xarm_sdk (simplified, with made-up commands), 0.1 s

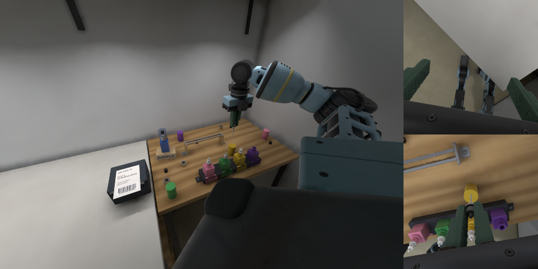R 342 -583 164, 1 -1 -100, -56 -83 0, 11. L 442 134 272, 0 0 -100, 0 -100 0, 110. Head -57 34. Camera 184 -74 456, 45 -69 -57, -84 -54 0
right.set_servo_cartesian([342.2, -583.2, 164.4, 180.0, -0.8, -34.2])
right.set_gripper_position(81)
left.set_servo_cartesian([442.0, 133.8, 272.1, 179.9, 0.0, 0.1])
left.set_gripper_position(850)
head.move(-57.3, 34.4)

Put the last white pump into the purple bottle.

right.set_servo_cartesian([292.1, -577.5, 164.8, 180.1, -0.5, -34.1])
right.set_gripper_position(0)
left.set_servo_cartesian([442.2, 133.8, 272.2, 180.0, 0.0, 0.2])
head.move(-57.2, 34.5)
